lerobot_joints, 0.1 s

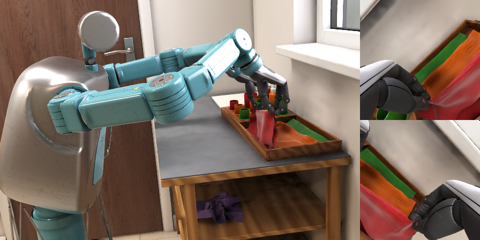R joints 122 36 -80 85 71 -80 45, 705 -187 138, 0 -1 -100, 100 8 -1, 0, tips 12 45 122, 22 52 124, 3 56 125. L joints 121 6 -85 69 61 -84 68, 708 -1 96, 0 0 -100, -100 -8 0, 0, tips 14 -45 125, 23 -54 125, 4 -52 126. Torso joints 70. Base. Camera 395 -1242 442, 4 96 -28, 99 -7 -9
{"right_j1.pos": 122.2, "right_j2.pos": 36.4, "right_j3.pos": -79.8, "right_j4.pos": 85.4, "right_j5.pos": 70.5, "right_j6.pos": -80.4, "right_j7.pos": 44.6, "right_grip.pos": 0, "right_thumb_x.pos": 12.0, "right_thumb_y.pos": 45.5, "right_thumb_z.pos": 122.1, "right_index_x.pos": 22.4, "right_index_y.pos": 51.9, "right_index_z.pos": 124.4, "right_middle_x.pos": 3.2, "right_middle_y.pos": 55.7, "right_middle_z.pos": 125.4, "left_j1.pos": 120.7, "left_j2.pos": 5.6, "left_j3.pos": -85.1, "left_j4.pos": 68.9, "left_j5.pos": 61.3, "left_j6.pos": -83.9, "left_j7.pos": 67.7, "left_grip.pos": 0, "left_thumb_x.pos": 14.1, "left_thumb_y.pos": -45.2, "left_thumb_z.pos": 124.5, "left_index_x.pos": 22.7, "left_index_y.pos": -53.7, "left_index_z.pos": 125.0, "left_middle_x.pos": 4.4, "left_middle_y.pos": -52.0, "left_middle_z.pos": 125.9, "t1.pos": 70.2, "forward.pos": 0.0, "left.pos": 0.0, "turn_left.pos": 0.0}

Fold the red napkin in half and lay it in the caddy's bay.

{"right_j1.pos": 122.4, "right_j2.pos": 36.6, "right_j3.pos": -79.5, "right_j4.pos": 85.9, "right_j5.pos": 70.6, "right_j6.pos": -80.7, "right_j7.pos": 45.4, "right_grip.pos": 0, "right_thumb_x.pos": 19.0, "right_thumb_y.pos": 71.2, "right_thumb_z.pos": 108.8, "right_index_x.pos": 19.1, "right_index_y.pos": 33.5, "right_index_z.pos": 115.0, "right_middle_x.pos": 4.6, "right_middle_y.pos": 43.6, "right_middle_z.pos": 119.2, "left_j1.pos": 122.1, "left_j2.pos": 6.0, "left_j3.pos": -83.9, "left_j4.pos": 69.3, "left_j5.pos": 62.3, "left_j6.pos": -85.5, "left_j7.pos": 66.9, "left_grip.pos": 0, "left_thumb_x.pos": 19.3, "left_thumb_y.pos": -78.5, "left_thumb_z.pos": 107.0, "left_index_x.pos": 19.4, "left_index_y.pos": -34.8, "left_index_z.pos": 115.7, "left_middle_x.pos": 4.9, "left_middle_y.pos": -40.1, "left_middle_z.pos": 119.4, "t1.pos": 70.2, "forward.pos": 0.0, "left.pos": 0.0, "turn_left.pos": 0.0}
